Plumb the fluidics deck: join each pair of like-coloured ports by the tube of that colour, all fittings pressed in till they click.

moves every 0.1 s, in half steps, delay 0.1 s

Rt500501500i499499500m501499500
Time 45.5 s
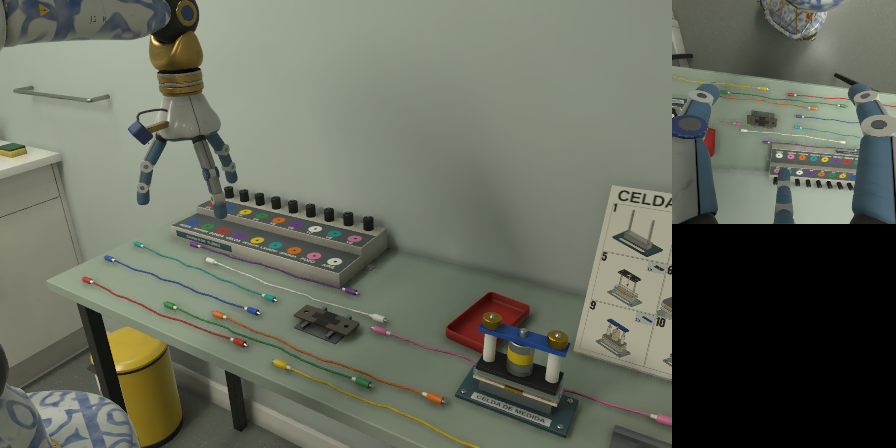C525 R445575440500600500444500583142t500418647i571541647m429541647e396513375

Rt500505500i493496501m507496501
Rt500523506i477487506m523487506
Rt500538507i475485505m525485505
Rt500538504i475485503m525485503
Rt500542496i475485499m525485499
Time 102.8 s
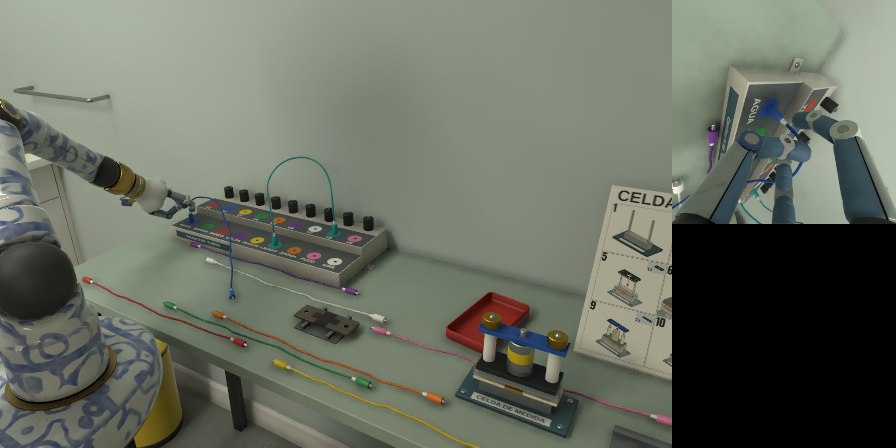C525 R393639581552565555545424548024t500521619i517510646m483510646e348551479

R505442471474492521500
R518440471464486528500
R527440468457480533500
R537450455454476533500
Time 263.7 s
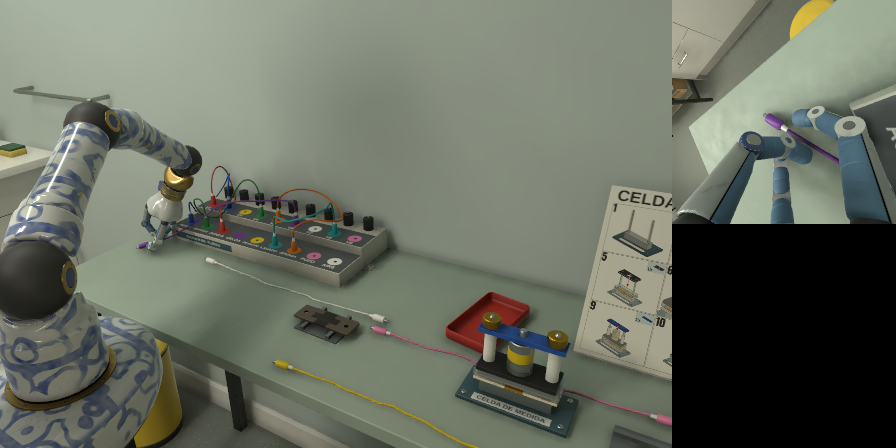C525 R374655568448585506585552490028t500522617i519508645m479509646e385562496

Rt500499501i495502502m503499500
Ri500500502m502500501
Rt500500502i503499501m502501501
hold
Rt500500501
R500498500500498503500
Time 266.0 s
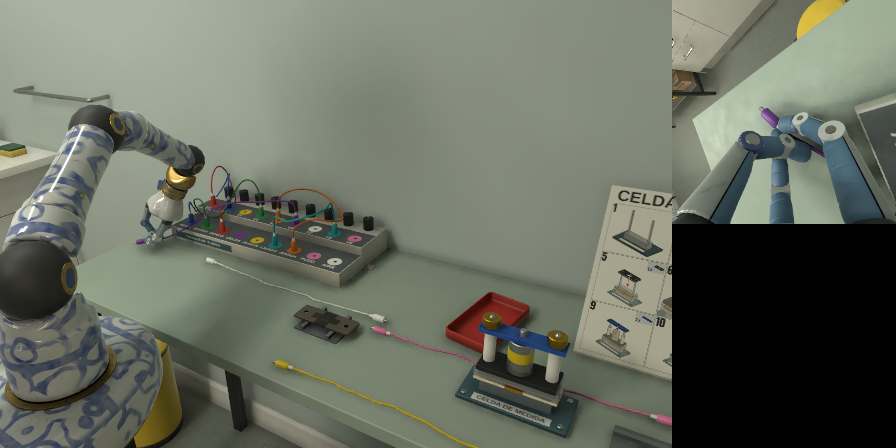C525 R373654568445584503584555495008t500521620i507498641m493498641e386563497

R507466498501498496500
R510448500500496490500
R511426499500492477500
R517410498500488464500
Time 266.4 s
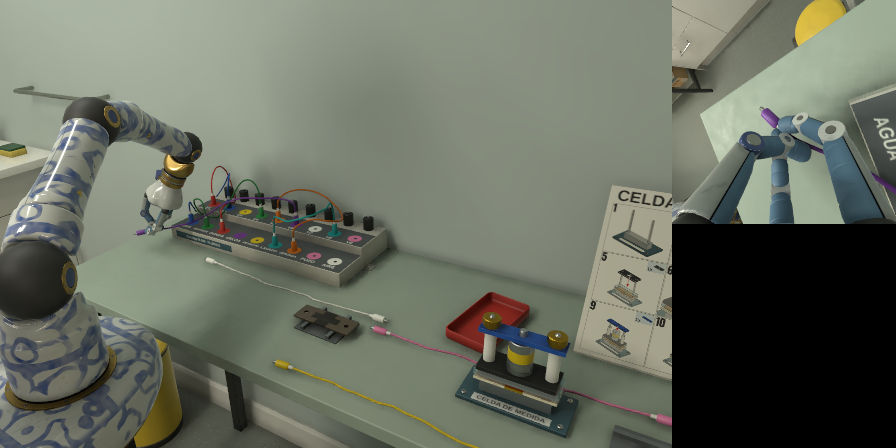C525 R376643568453588501588547498008t500521620i507498641m493498640e384557494

R522402494501484456500e449462474
R532400494503482447500
R545408494504482445500
R560420493505480444500
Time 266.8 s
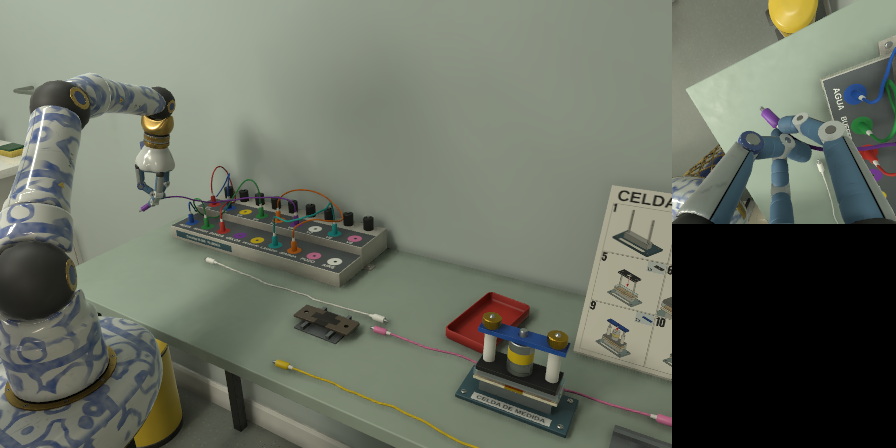C525 R384623566487599499599513510008t500521619i507498641m493498640e374549488

R577442491508480443500
R587460489510482445500
R595478487511482446500
R603494488514482445500
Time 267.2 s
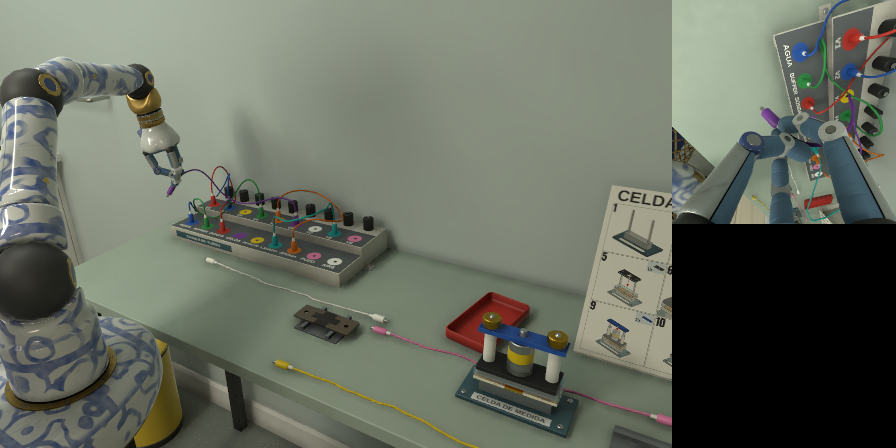C525 R403614564526596507593473524008t500521620i507498641m493498640e367543481

R601514490517482445500
R597530489520480445500
R583546491519480449500
R566558493518482453500
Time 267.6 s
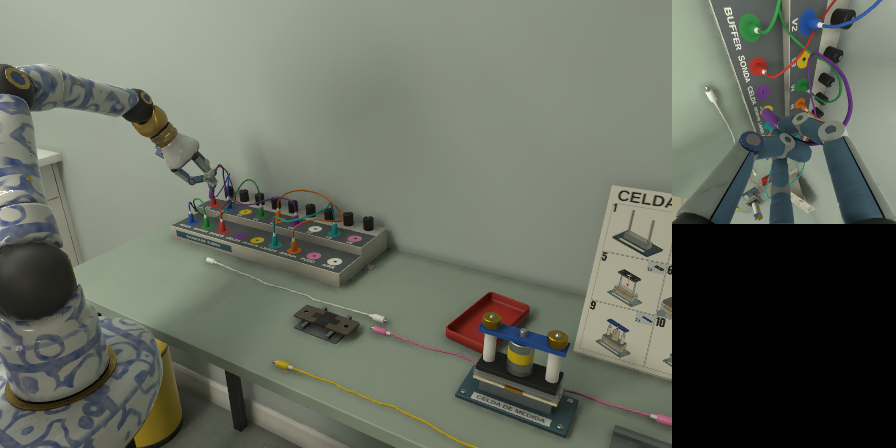C525 R424619562557578525572438530008t500521619i507498641m493498640e357542476

R546560495515486464500
R530554498511492476500
R517538498508496486500
R508522499
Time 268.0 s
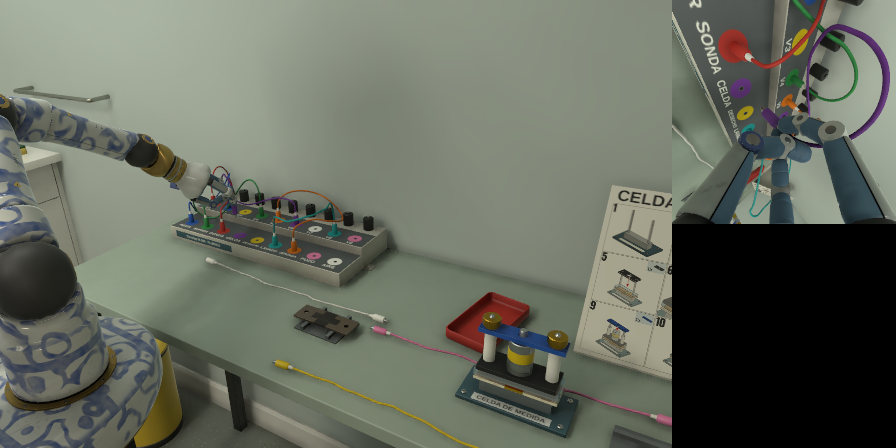C525 R432630562569563535557423528008t500521619i507498641m493498640e347553479

hold
R501504498
hold
R500500500
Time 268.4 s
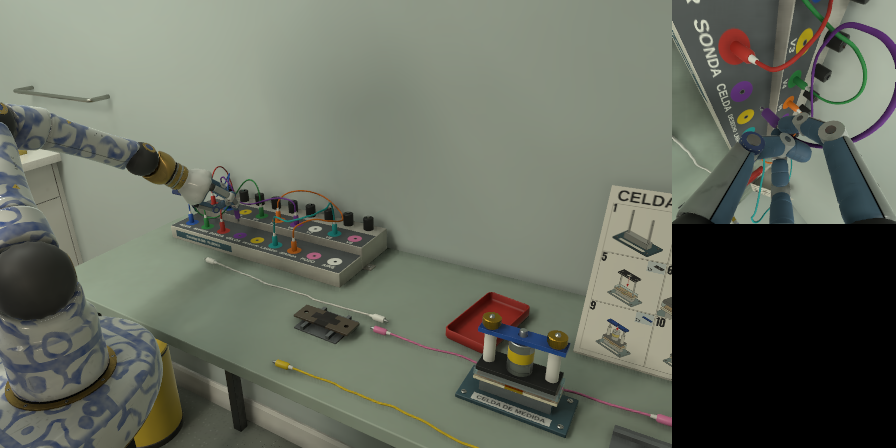C525 R432631562569563535556422528008t500521619i507498641m493498640e346554480

R500500500
R500508500498500503500
R500520500495500506500
R503532500493500510500
R503536500494502511500
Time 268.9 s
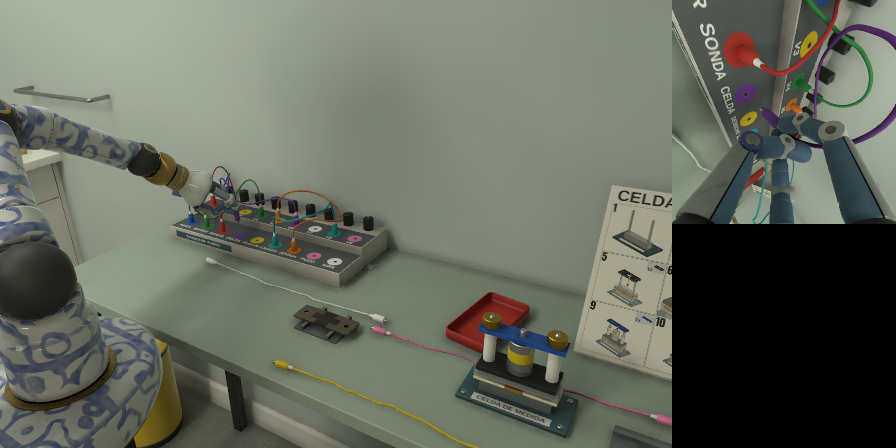C525 R432634562567566534559425530008t500521619i507498641m493498640e349554482

R503532500495502509500
R504524498
R504514498
R503508500
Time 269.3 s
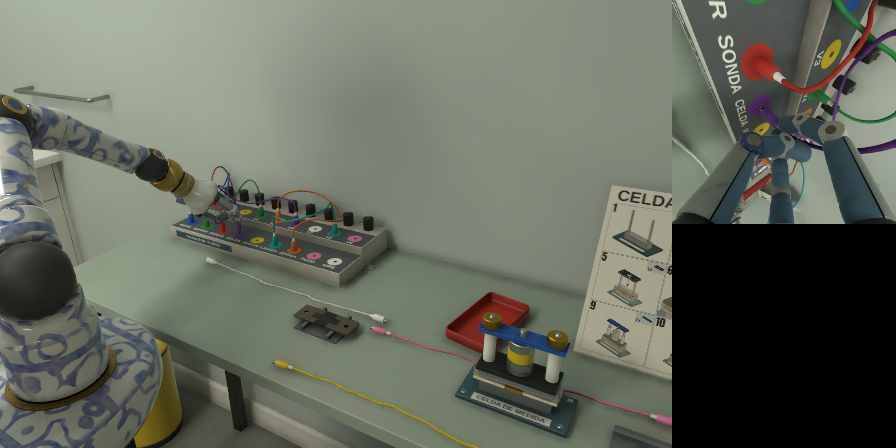C525 R433641561564570531563428531008t500521619i507498641m493498640e352555484

hold
hold
hold
hold
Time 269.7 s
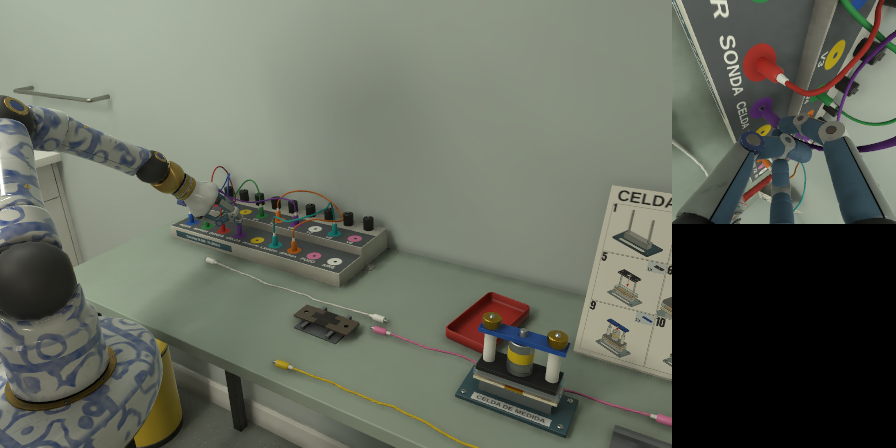C525 R433641561564570531563428531008t500522619i507499641m492499641e352555484

R497508498
R494516495
R492520497
R494522498
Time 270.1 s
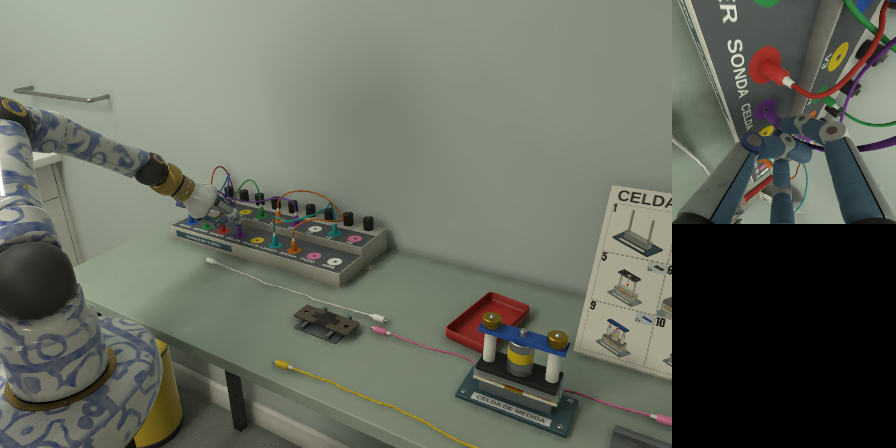C525 R432642561564570532562428531008t500522619i507501642m492502641e351556484

R497520498
hold
hold
hold
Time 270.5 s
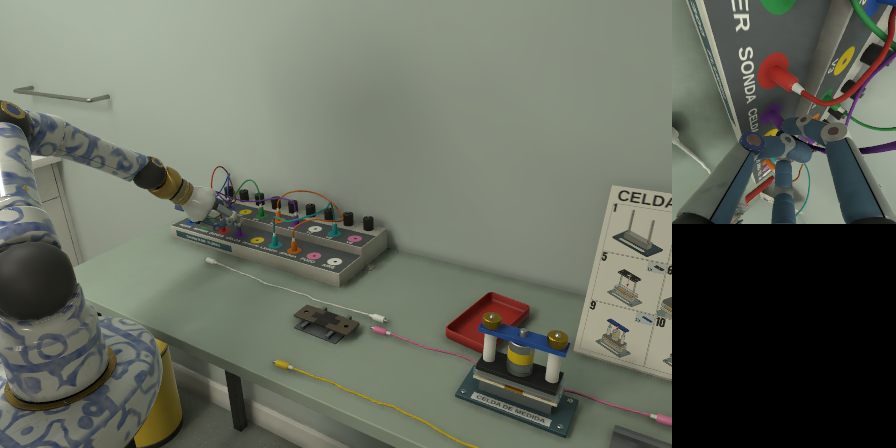C525 R431644561565570532562428531009t500522619i507503642m492504642e350557484

R500512500
R500516500
R498520499
R496524499
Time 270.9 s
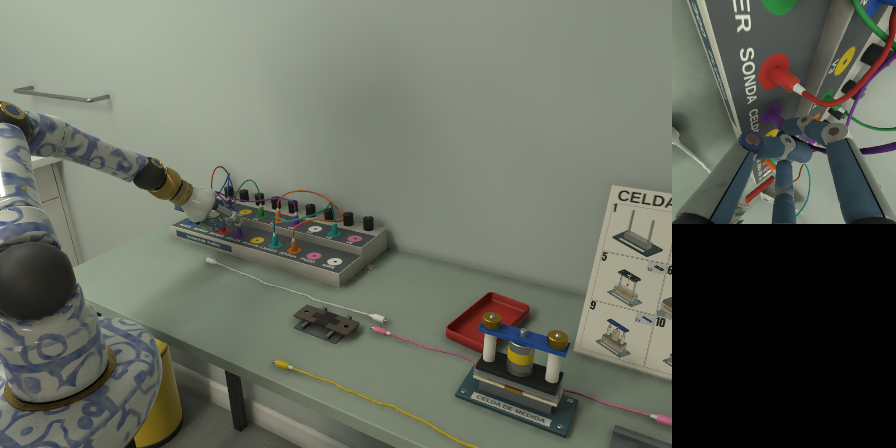C525 R431644560565569532562428530010t500521619i507505642m492506642e350558484

hold
R500520500t500500498
hold
hold
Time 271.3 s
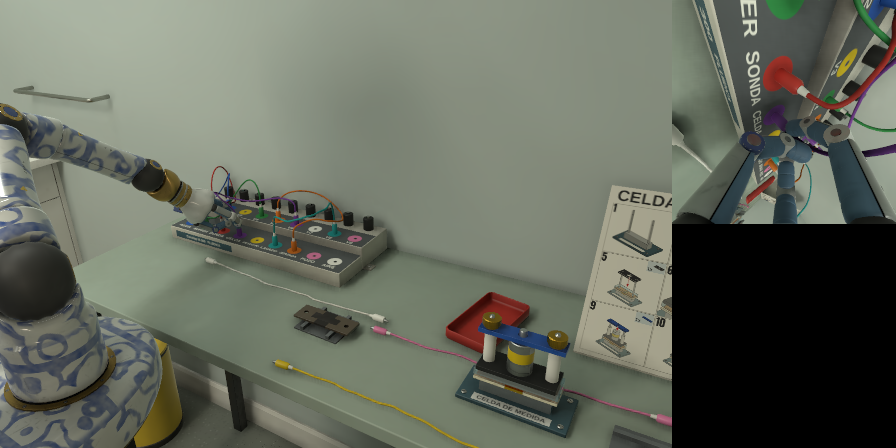C525 R431645560565569532562428530013t500521618i507507643m492508642e349558484

hold
R505508504
R509496505
R509488505
R508484503
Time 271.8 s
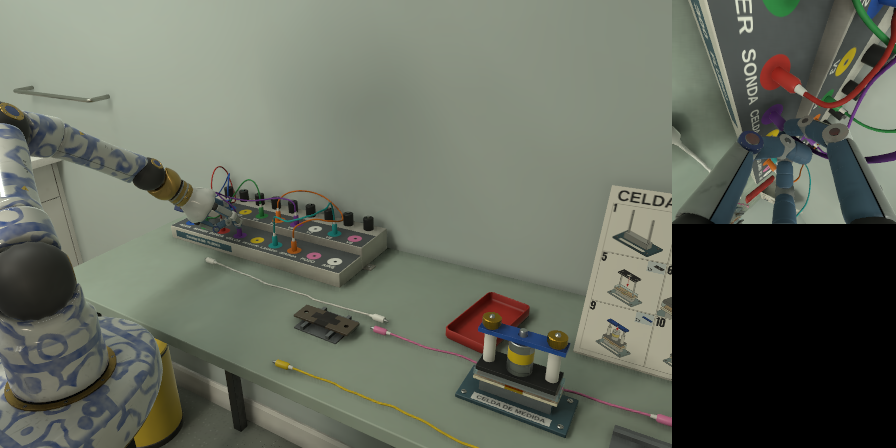C525 R432644561565570532562428531008t500521617i506502642m492503641e350557484

R503486502t500500502
R502490501i480499487m521499487
Rt500500499
hold
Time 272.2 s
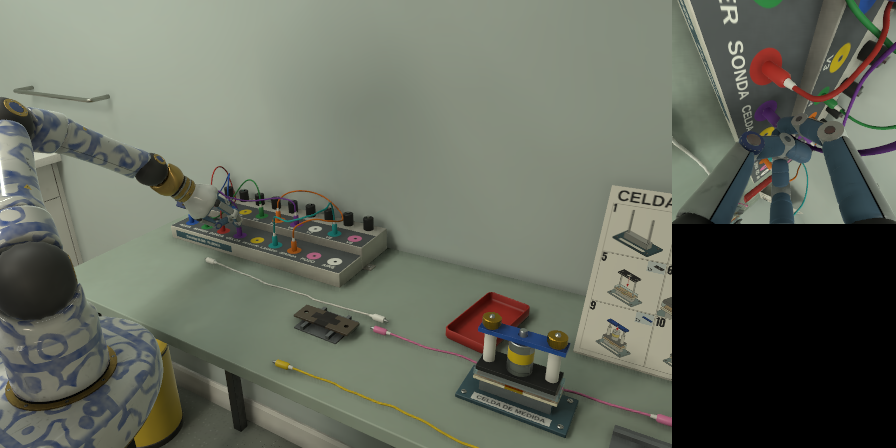C525 R433642561564570531563429531007t500521619i506497641m493498640e351556484

Ri502503501m500503500
Ri514508503m488507501
Ri512507502m490506499
Rt500500501i514509503m487508501
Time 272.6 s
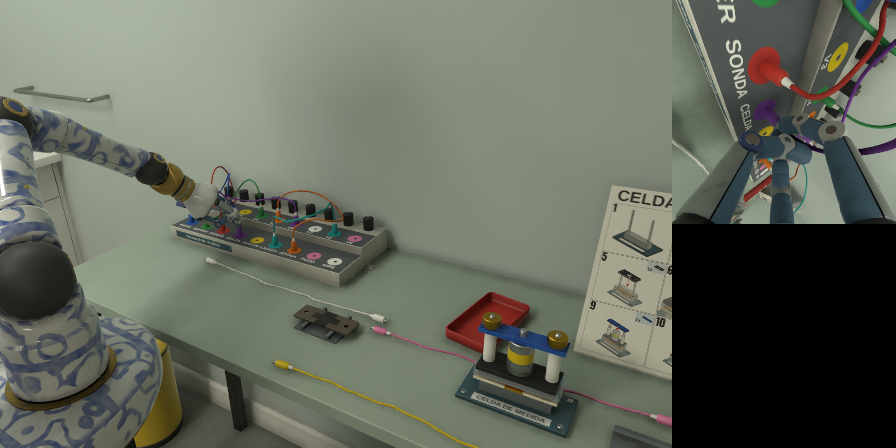C525 R432641561564570532563428531014t500521617i512501642m488502640e351555484

Ri506506503m494506504
Rt500500502i501504503m499504505
Ri497502502m503502504
Rm503501502
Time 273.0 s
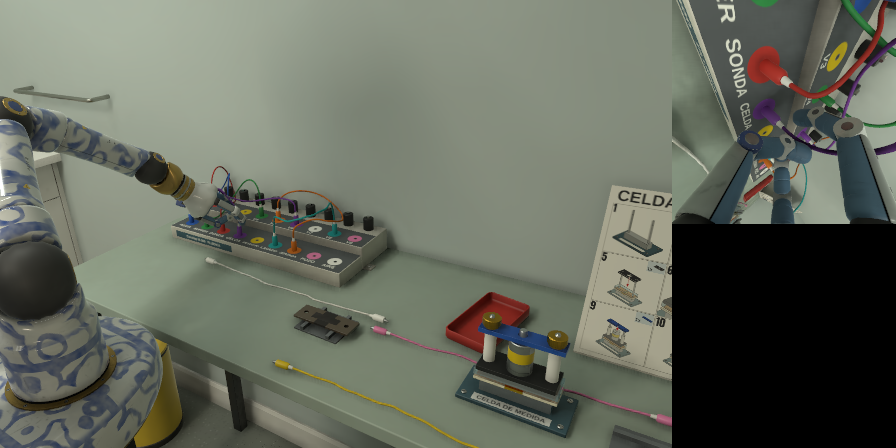C525 R432642561564570531563428531027t500521619i520509646m480509645e351555484

Rm502501502
hold
hold
R495494496
R490484493
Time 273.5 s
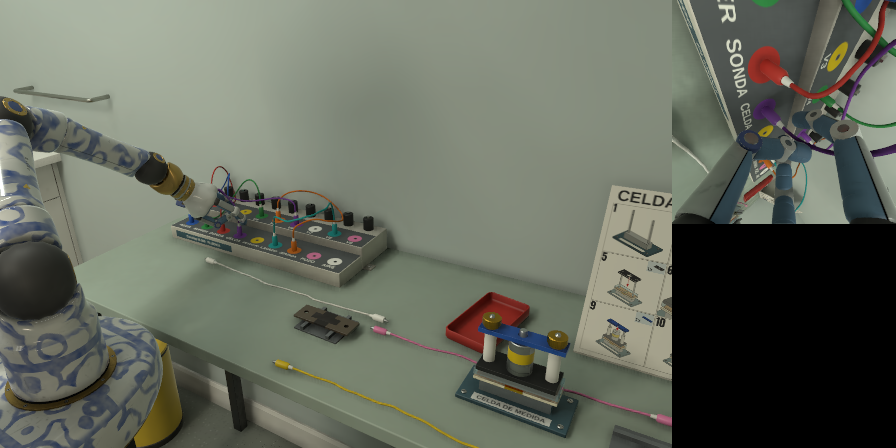C525 R432642561564570531563428531024t500521619i517509646m483510647e351555484

R483466487
R481448478499502502500
R492434464494508511500
R502452471494508511500
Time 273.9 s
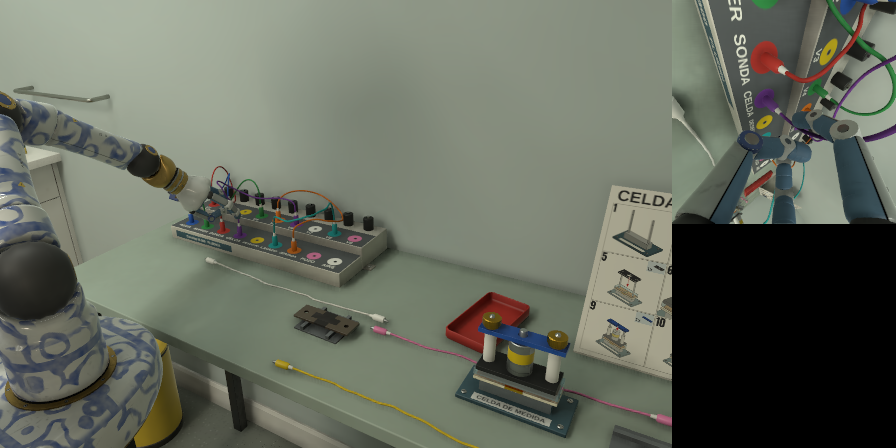C525 R429633557564571530564430531024t500521619i517509646m483510647e351546477

hold
hold
R500500500
hold
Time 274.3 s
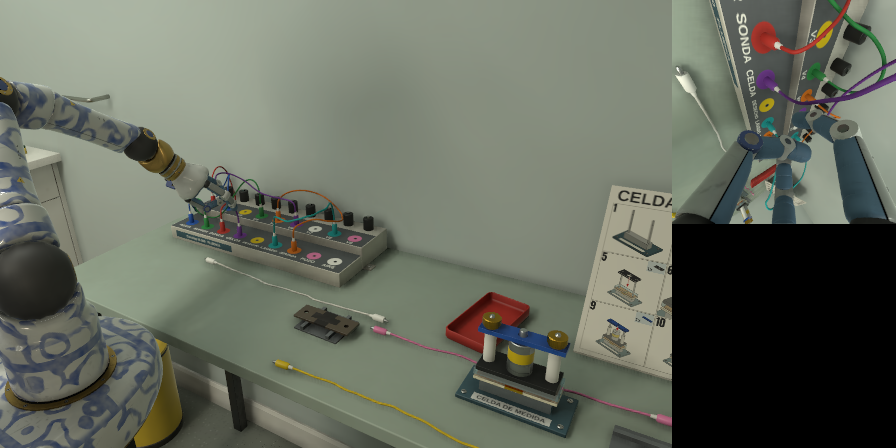C525 R429629555562574527567433531024t500521619i517509646m483510647e353544476

R508488483498504506500
R517472458493512515500
R526462439490518523500
R527460435491518525500
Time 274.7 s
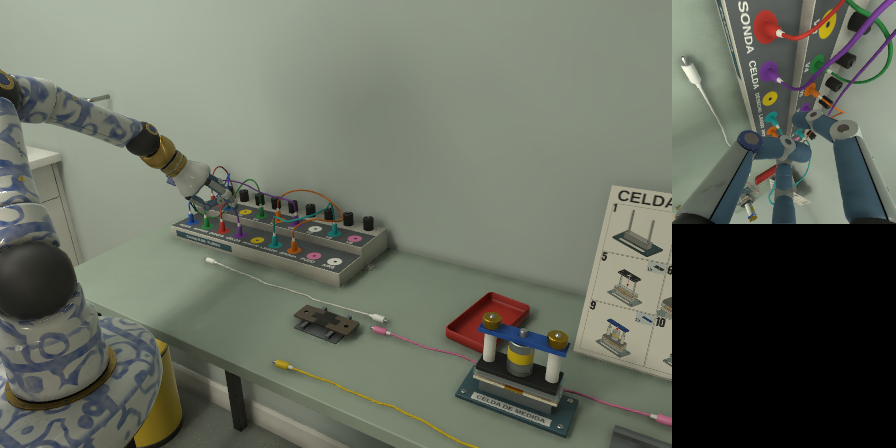C525 R431625548558579522574439528024t500521619i517509646m483510647e359536471

R537470422491520528500
R547484403490524533500
R554494390492526537500
R555498386494528538500
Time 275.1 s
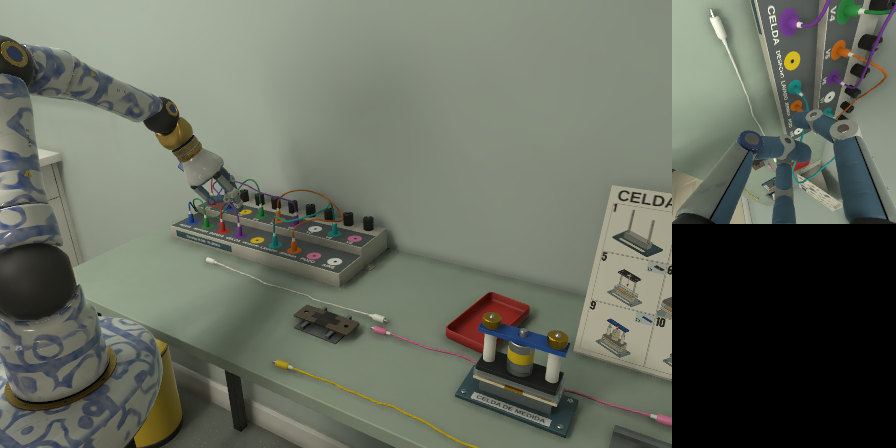C525 R439620530541591509589458519024t500521619i517509646m483510647e374525462

R556498384494528538500
R555498386495526539500
R555500386498526539500
R555500386498526539500
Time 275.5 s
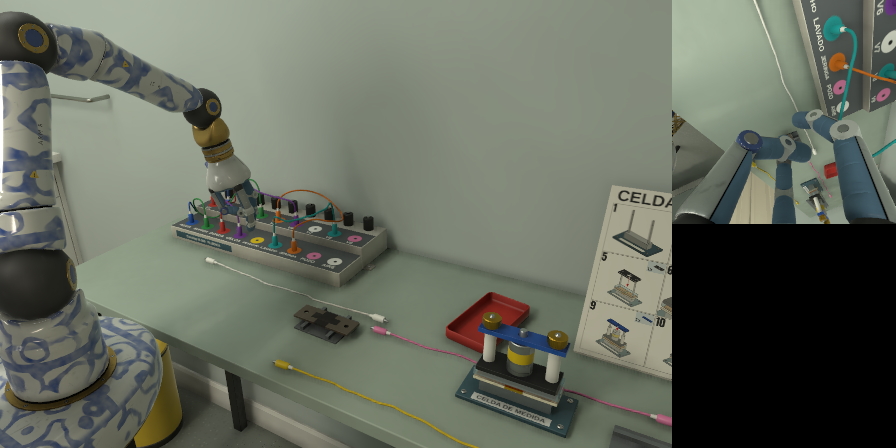C525 R450620505514599501599486500024t500521619i517509646m483510647e389520454

R555500386501526538500
R555500386504526538500
R553500385505526536500e564514509
R553500385508524536500
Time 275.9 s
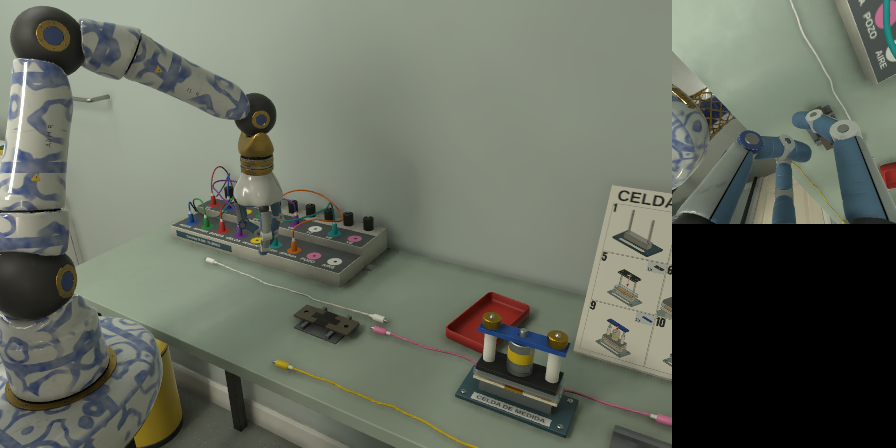C525 R460620480486599503597514481024t500521619i517509646m483510647e403521452

R555504383508526536500
R555508383510526536500
R551524388512526534500
R549546394513526535500
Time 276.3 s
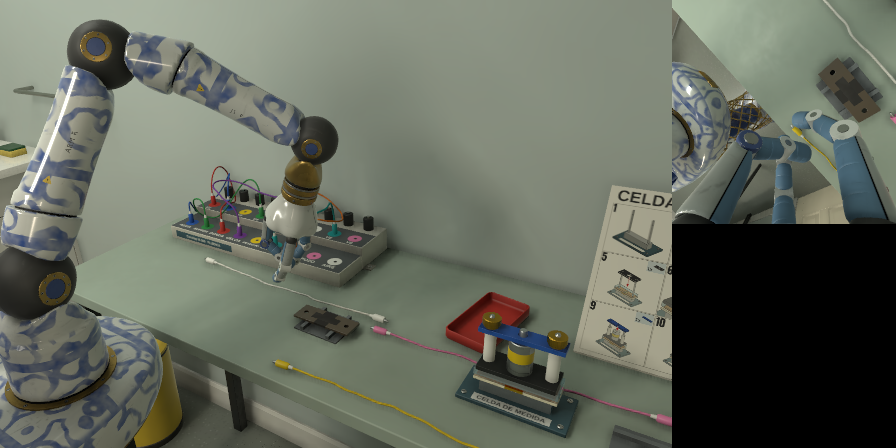C525 R470621455462591516584541466024t500521619i517509646m483510647e425529453

R541570410514524534500
R531588430517524531500
R519588452515522524500e596588467
R513578467512516517500e569576472
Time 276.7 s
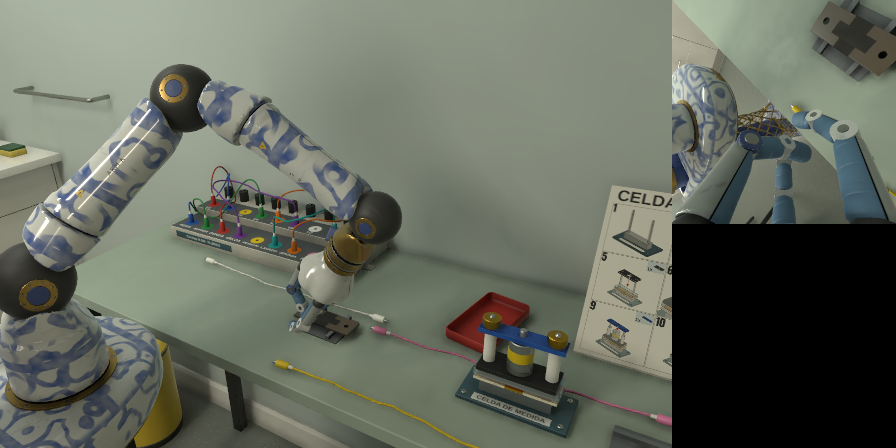C525 R478636438445576535564565459024t500521619i517509646m483510647e451549446

R507558480507510510500
R504536488
R501518496
hold
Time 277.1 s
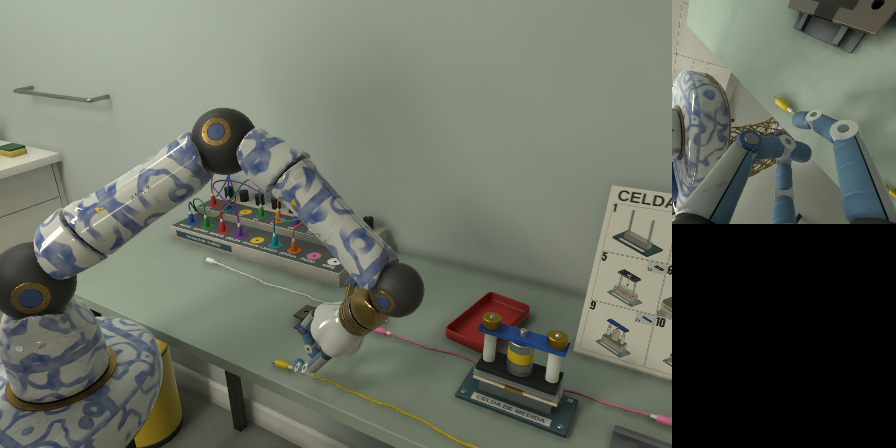C525 R479647435443570542556571458024t500521619i517509646m483510647e457557443

R500500500
hold
hold
R498502503500498500500
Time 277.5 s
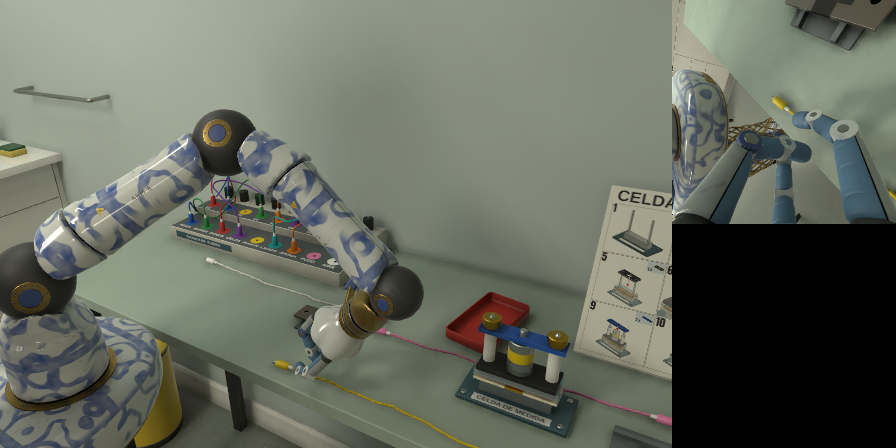C525 R479648435443571542557571458024t500521619i517509646m483510647e457557443

R494506505500496500500
R486512512500492500500
R478520519500488500500
R477524520500486500500
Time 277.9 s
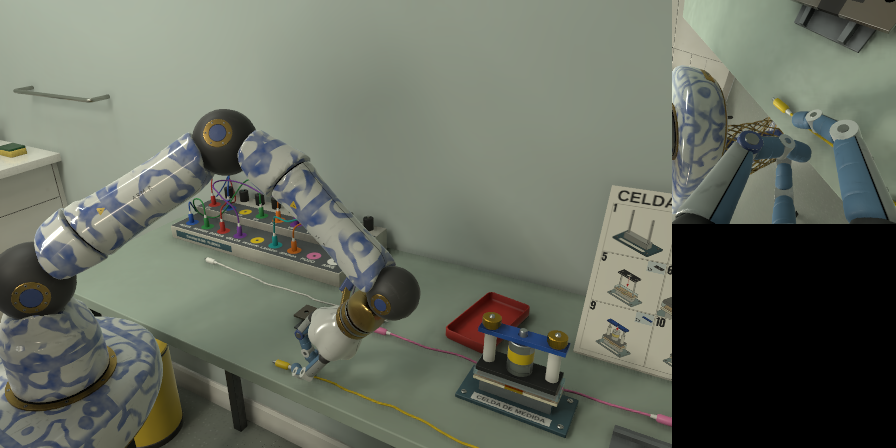C525 R476650437441571539559571461024t500521619i517509646m483510647e456557446

R481526515500488500500
R487524510500492500500
R492520507498496499500
R495514504
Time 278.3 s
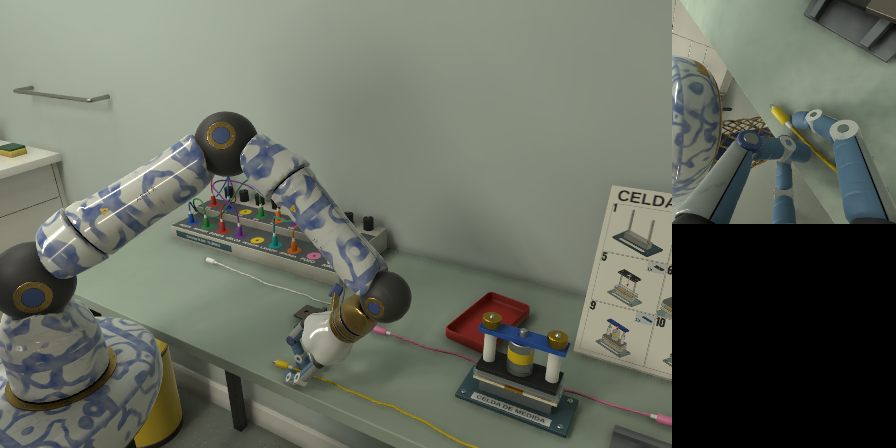C525 R473655440438571535562571465023t500521619i517509646m483508646e456559448

R497508500i499501501m500502500
R499506502i499504502m499505501
R499506502i500507503m499508502
Ri501511504m498511503
Ri502514504m498514503
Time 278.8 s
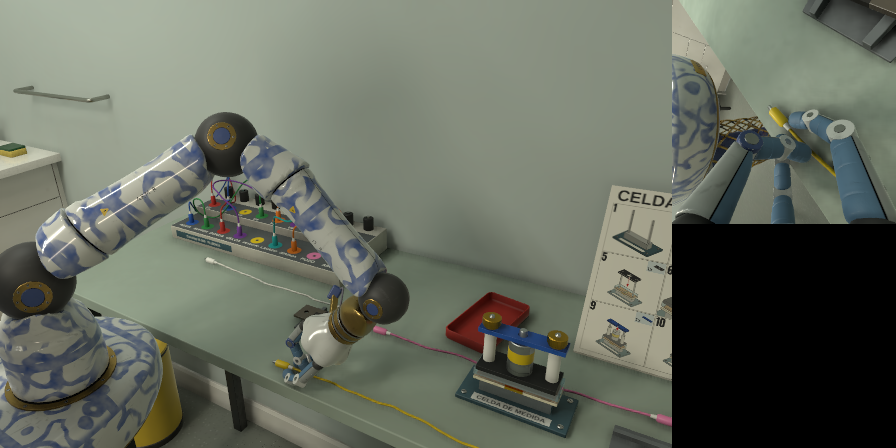C525 R473656440439571534562570465021t500521619i515506646m484507646e456559449

Ri501515504m500514504
Ri481494491m520494491
Ri477491486m522491486
Ri483491488m516491488
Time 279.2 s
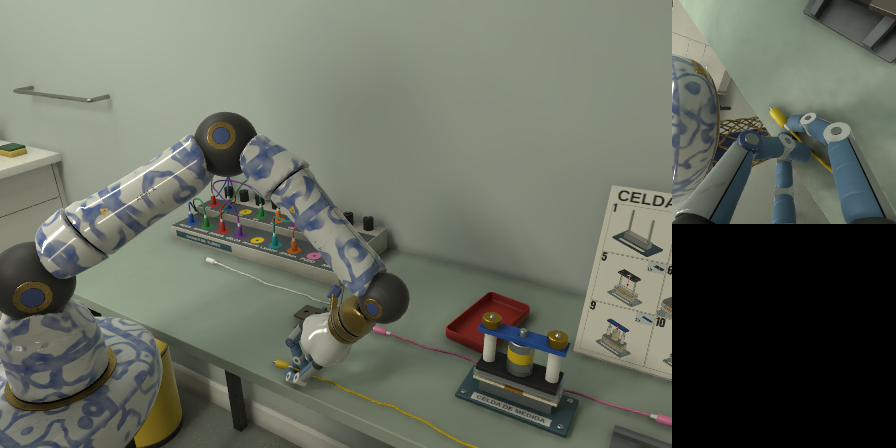C525 R473657440439571534562570465010t500521619i507504643m492504643e456559449

Ri487497492m513497492
Ri486498492
Ri485498491m514498492
Rt500501498i484497490
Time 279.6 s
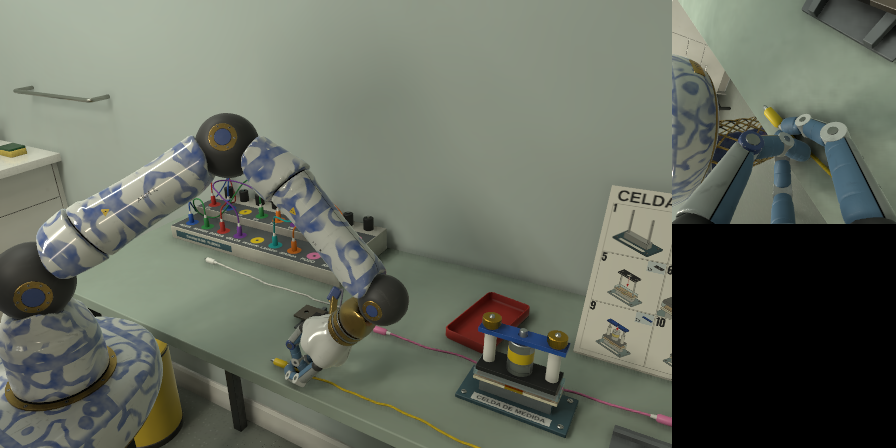C525 R473657440439571534562570465008t500520620i507501642m492502642e456559449

hold
hold
Rt500500499i488495492m513495494
Ri483493486m519492485
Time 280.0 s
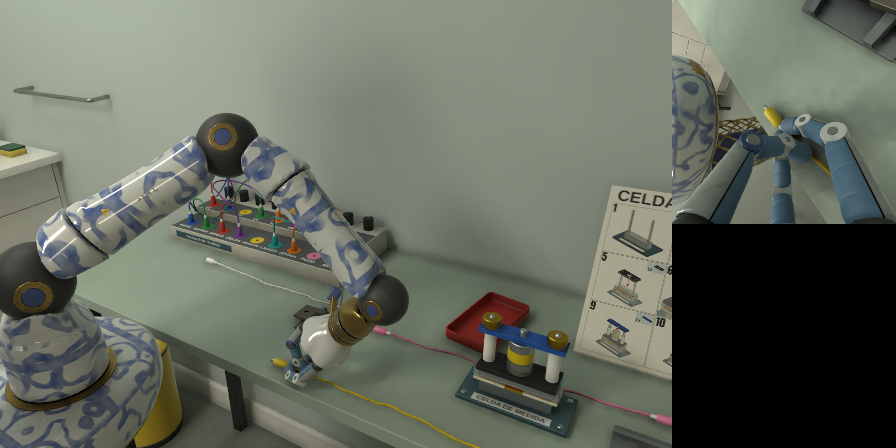C525 R473657440439571534562570465008t500521618i507501642m492501642e456559449

hold
Ri482496487m517496486
Rt500500501i483499489m517498489
hold
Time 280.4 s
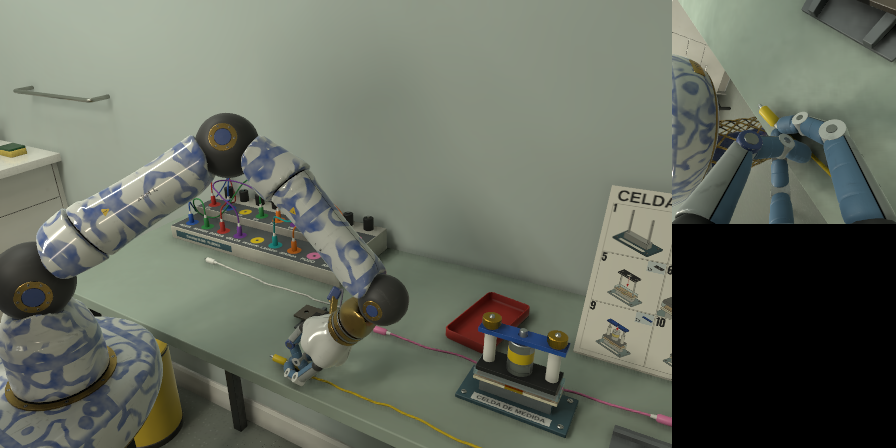C525 R473657440439571534562570465008t500521619i507497639m493497639e456559449

hold
hold
hold
R499490502
